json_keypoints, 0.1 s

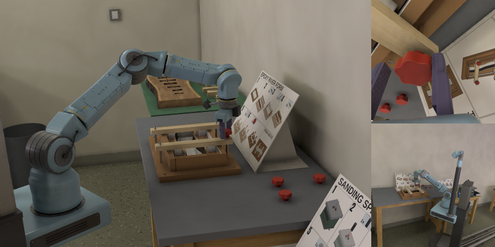R 670 -160 116, 0 0 -100, 93 37 0, 52. Base. Camera -559 -1313 693, 63 71 -31, 74 -67 -5
{"arm": {"points": [669.9, -159.2, 235.8, 636.6, -172.7, 115.8, 703.2, -146.3, 115.7]}, "base": [0.0, 0.0, 0.000]}

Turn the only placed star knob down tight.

{"arm": {"points": [669.9, -159.4, 235.7, 654.8, -165.7, 115.7, 685.1, -153.8, 115.7]}, "base": [0.1, 0.2, 0.000]}
